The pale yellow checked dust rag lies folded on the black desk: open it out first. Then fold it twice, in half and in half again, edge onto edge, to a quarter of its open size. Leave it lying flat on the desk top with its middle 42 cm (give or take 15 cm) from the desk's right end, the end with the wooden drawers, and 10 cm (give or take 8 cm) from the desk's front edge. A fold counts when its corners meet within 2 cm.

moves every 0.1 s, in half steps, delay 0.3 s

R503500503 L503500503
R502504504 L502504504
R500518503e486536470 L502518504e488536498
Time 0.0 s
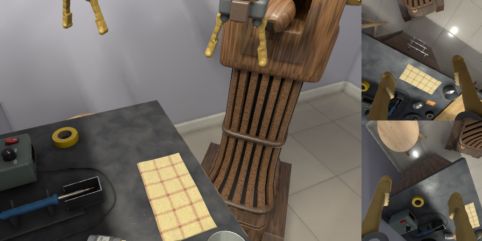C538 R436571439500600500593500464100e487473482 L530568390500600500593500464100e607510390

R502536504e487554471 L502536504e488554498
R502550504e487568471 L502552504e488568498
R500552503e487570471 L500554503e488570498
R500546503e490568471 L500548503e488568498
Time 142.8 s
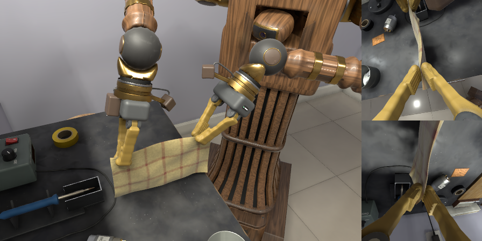C538 R472602345483590460538469413002e481522441 L510601361439573468460507591002e619566380

R475526567493500498500 L474528568490500495500
R475532567494500497500 L474532566490500495500
R478536561494498497500 L475536561490500495500e452532525
R481538559494500497500 L478540556490500495500
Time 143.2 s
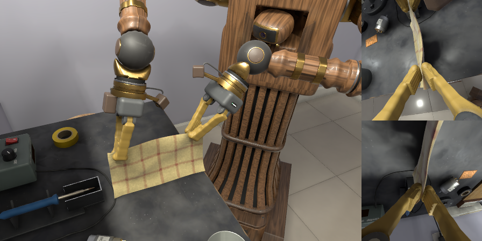C538 R468607355484589457537465414002e475519449 L506606372441572464460514591002e612569382

R483540555496500498500 L481540553490500495500
R485538552496500498500 L483538549492500497500
R488534549496500498500e483528499 L484534545492500497500
R490530545 L486528541493500498500
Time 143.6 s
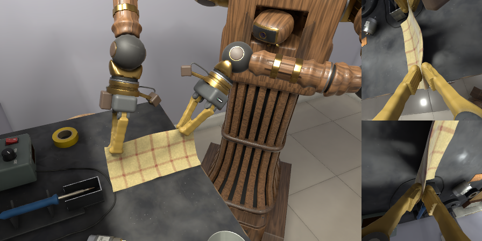C538 R464613364486588454537462415002e471517453 L501612381443572460461519590002e606573385

R492524538497500500500 L487522536494500497500
R498516527499500499500 L492512524
R502508517 L498506513
hold
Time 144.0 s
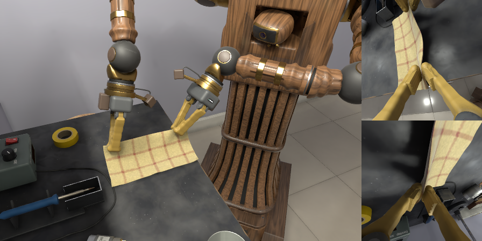C538 R461619372487587452536459416002e470517456 L498619388444570456461524589002e600576389

hold
R507500507499500501500
hold
hold
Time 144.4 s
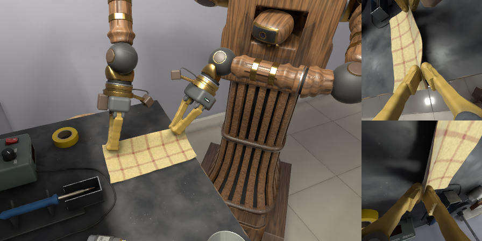C538 R460621374488587452536458416002e469517457 L497620391445570455461526589002e598577391

hold
hold
hold
hold
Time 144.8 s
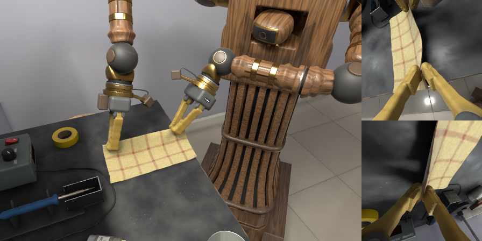C538 R460621374488586451536458417002e469517456 L497620391445570455461526589002e598577391

L501498501
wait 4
R504498516499500501520 L500496511500500500520
R501496524 L496494520
R496490531 L492488527
R497486532 L493484525
R503476524500494503500 L502468511499500501500
R509468516503484506500 L519454491501502504500
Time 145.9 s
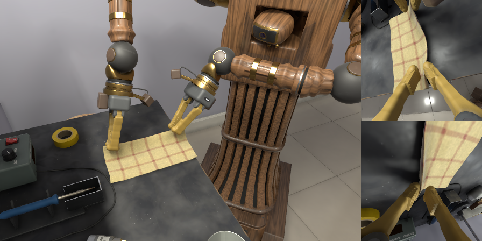C538 R459620376487586451536458417022e469516458 L497620392445570456461526589021e597577391

R520472506504474507500 L542450460503504509500
R525484501507464510500 L565456434505506512500
R528496498507460510500 L579464418505508514500
R527500500507456513500 L584464414507508516500
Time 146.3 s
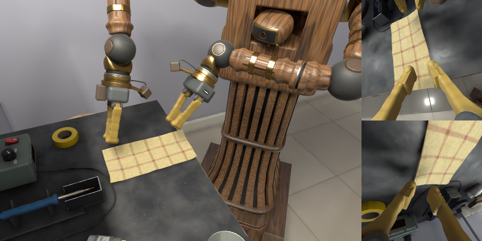C538 R458617379488586451540459418023e468513462 L497615394444570456461525589022e597575390

R528502501507456513500 L584464414507508516500e628498468
R528502501507456513500 L584464414505508514500e622498479
R528502498508456512500 L584466414505508514500
R527502500508458512500 L582466412505506514500
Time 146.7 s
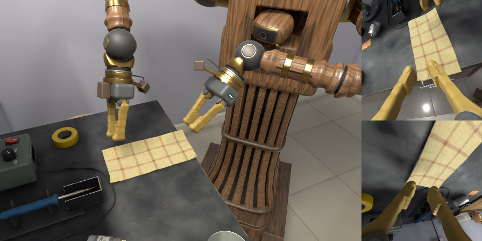C538 R462615378494588453560465428023e464516465 L509608381437566460463519591022e616572382

R527500500508458512500 L584464414507506516500
R527500500508456512500 L584464414507508516500
R527500500508456512500 L584464414507508516500
R527502500507456510500e495546472 L582466415507508516500e573480511
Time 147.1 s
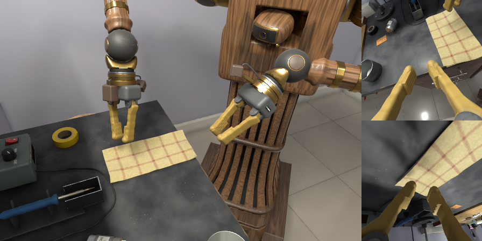C538 R467615377500590456579473445023e461520466 L523602365429562466466513593022e638570379

R527502500507458510500e498542469 L579464418505506514500e558486509
R527502500508458512500e504540466 L578466422505506514500e543494511
R527500500507458513500 L563472436505506512500
R527500500508456512500 L548478452504504510500
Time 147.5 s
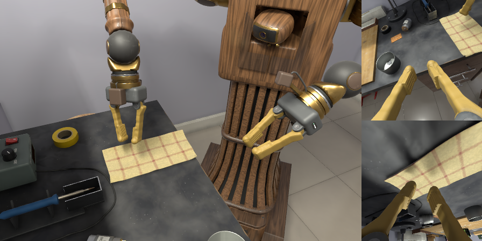C538 R471616376505592461592481466023e460524465 L538596349422556472470506595022e656565380

R525500501508456512500 L528486477
R524500499508456512500
R525502501508458512500 L503498503
R525502501508458512500
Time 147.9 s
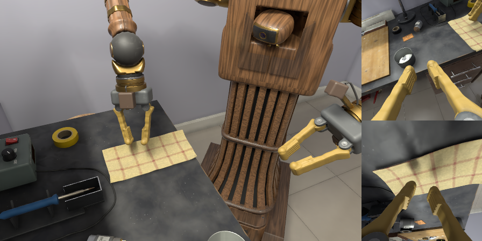C538 R476616376508594467599489491023e460527462 L550591336417551476473501596022e666564383

R524500499507458510500
R524500499507460510500
R520500501505466509500
R515500502504474507500
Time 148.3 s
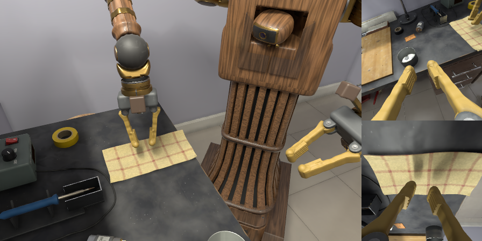C538 R480617375509596475598495517023e462528458 L551591335416550477473500596022e667564383

R508498503
hold
hold
hold
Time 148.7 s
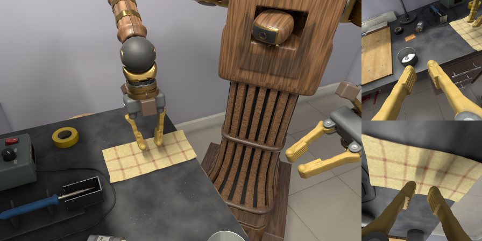C538 R483617374509598481592499539023e464529455 L551591335417550477473500596022e667564383

R503512503500500500518
R503526500e508540471
R503536500e510544466
R503538500e510546466
R503532503e511538471
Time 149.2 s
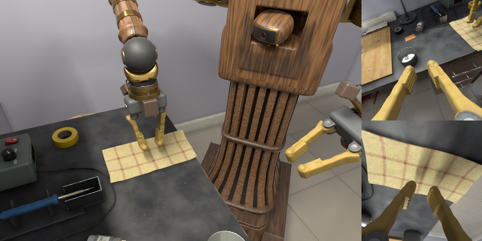C538 R484618374509598481592500540028e464530454 L551591335417550477473500596022e667564383

R503524503e511534473
Re511528476
hold
hold
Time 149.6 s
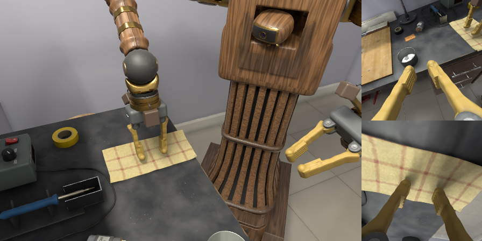C538 R484624374509598481592499540041e464533452 L551591335417550477473500596022e667564383

hold
R501504504501500501490
R501506504501500501490
R501506504500500500490
R500504506500500500490
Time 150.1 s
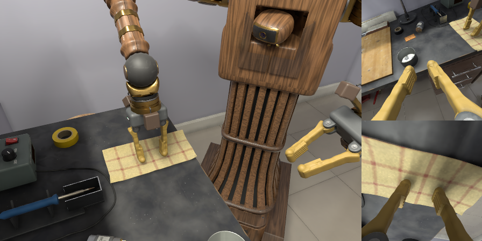C538 R484626374509598481592500540040e464534452 L551591335417550477473500596022e667564383

R500504506500500500490
R501504504500500500490
R501504504500500500490
R501502504500500500494
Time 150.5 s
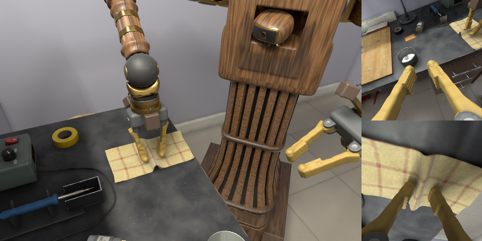C538 R484626373509598481592500540020e465534451 L551591335417550477473500596022e667564383

hold
hold
R501484504
R501468504
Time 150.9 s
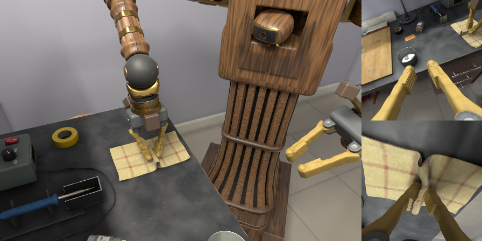C538 R484626373509598481592499540004e465534451 L551591335417550477473500596022e667564383

R500450503
R501440501
R501430501e507494493
R503426500e507494493
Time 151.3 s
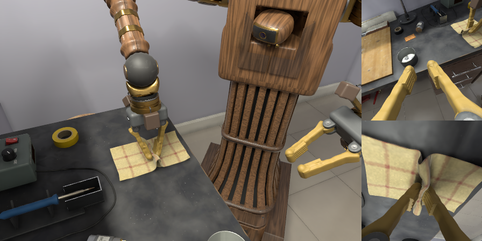C538 R484624373509598481592499540003e465533452 L551591335417550477473500596022e667564383

R506428495500506500500
R509436486497514497500
R512450481496524493500
R511462476496534490500
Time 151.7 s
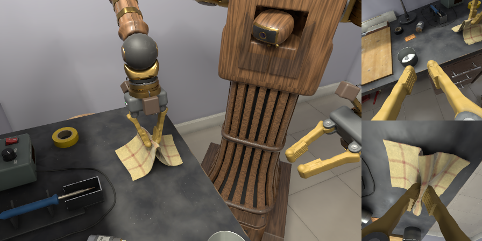C538 R484612373509598481592499540003e464527455 L551591335417550477473500596022e667564383

R512472472496540487500
R514480468495542486500
R515484467493542487500
R515486467493544487500
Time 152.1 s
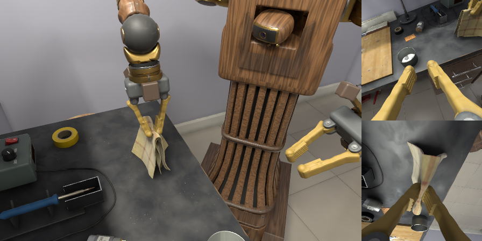C538 R486604370510597478596497528003e466524455 L551591335417550477473500596022e667564383

R517488465493544487500e524524458
R518490464492544486500
R518494464493542484500
R518494464495542486500
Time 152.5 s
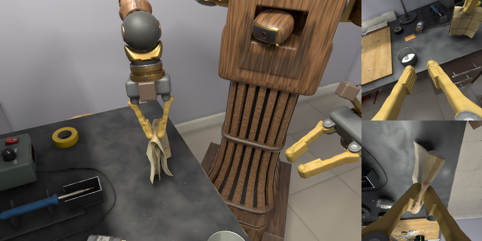C538 R488601362511595472599488499003e470522451 L551591335417550477473500596022e667564383

R518494464495542486500
R518496464493542487500
R517498468493544487500
R517498468493544487500
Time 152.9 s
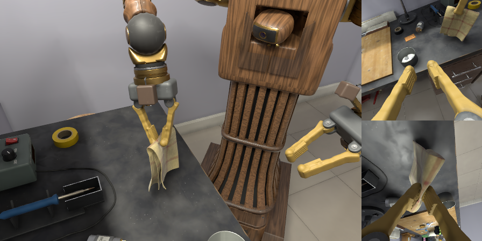C538 R491600355512593466594479474003e473522448 L551591335417550477473500596022e667564383

R517498468493542487500
R517498468493542487500
R517500471493542487500
R519500471493542487500
